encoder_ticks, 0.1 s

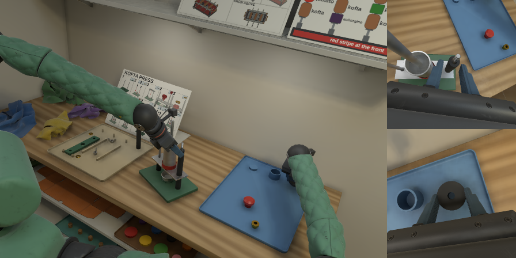R joints -33 97 38 91 79 -69 -145, 739 -824 42, 44 -23 -87, -46 -89 0, 51. L joints 140 4 -110 109 -78 34 54, 582 -332 198, 37 -52 -77, -82 -58 0, 33. Torso joints 385. Base. Camera -399 -463 843, 87 7 -48, 14 -98 11
1673,3147,2479,3085,2941,1261,403,51,3644,2096,792,3289,1159,2438,2662,33,385,0,0,2048

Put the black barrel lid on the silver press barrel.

1709,3146,2488,3136,2932,1210,432,47,3642,2150,797,3314,1176,2454,2618,33,385,0,0,2048
